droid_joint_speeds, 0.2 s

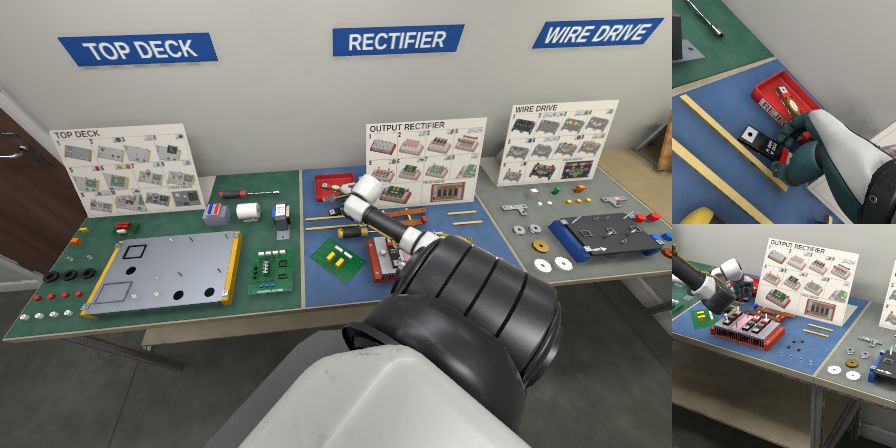R joints -5 42 88 19 -49 38, 424 -537 19, 5 -2 -100, 87 -50 5, 30, tips 15 25 124, 24 70 126, 6 70 125, -10 40 66, -22 39 59. Torso joints 447. Base. Head -47 52. Camera 42 -61 693, 42 -45 -79, -74 -68 0

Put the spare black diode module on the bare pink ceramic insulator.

[0.00, 0.00, 0.00, 0.00, 0.00, 0.00, 0.75, -0.005, 0.023, -0.001, -0.005, -0.030, 0.000, 0.000, -0.028, 0.000, 0.000, 0.000, 0.000, 0.000, 0.000, 0.000, 0.000, 0.000, 0.000, 0.00, 0.00, 0.00]
